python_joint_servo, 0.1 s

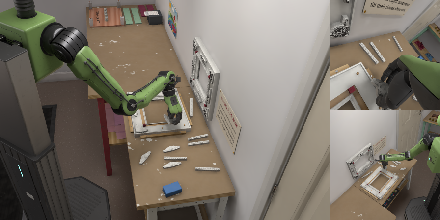R joints 16 26 77 -105 105, 441 -444 94, 4 20 -98, -43 -88 -20, 37, tips 15 20 124, 24 71 125, 6 73 125, -10 43 56. Torso joints 840. Base. Camera -656 -994 1171, 67 37 -64, 50 -86 3
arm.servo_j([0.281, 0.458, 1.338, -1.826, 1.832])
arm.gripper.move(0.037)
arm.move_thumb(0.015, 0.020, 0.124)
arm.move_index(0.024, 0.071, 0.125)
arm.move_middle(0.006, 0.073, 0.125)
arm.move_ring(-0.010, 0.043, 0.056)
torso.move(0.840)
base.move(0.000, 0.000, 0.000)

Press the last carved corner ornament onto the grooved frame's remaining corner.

arm.servo_j([0.260, 0.478, 1.355, -1.735, 1.702])
arm.gripper.move(0.022)
arm.move_thumb(0.017, 0.038, 0.120)
arm.move_index(0.023, 0.063, 0.123)
arm.move_middle(0.006, 0.064, 0.122)
